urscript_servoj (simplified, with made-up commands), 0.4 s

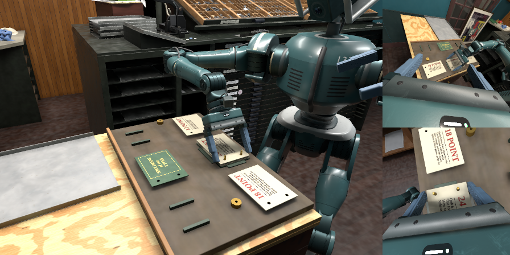R joints 82 62 -84 124 -95 54 2, 436 -132 73, 30 52 -80, 87 -50 0, 99. L joints 69 45 -25 116 -82 76 8, 439 106 336, 37 -83 -42, -88 -45 13, 110. Torso joints 252. Base. Camera 1039 117 490, -74 -48 -47, -55 84 2
right: servoj([1.4325, 1.0813, -1.4655, 2.1568, -1.6522, 0.9500, 0.0271])
right: rq_move(25)
left: servoj([1.1969, 0.7784, -0.4338, 2.0194, -1.4278, 1.3251, 0.1353])
left: rq_move(0)
set_torso([0.252])
set_base([0.000, 0.000, 0.0000])

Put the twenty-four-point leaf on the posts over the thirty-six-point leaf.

right: servoj([1.4238, 1.0894, -1.4652, 2.1601, -1.6543, 0.9324, 0.0214])
right: rq_move(0)
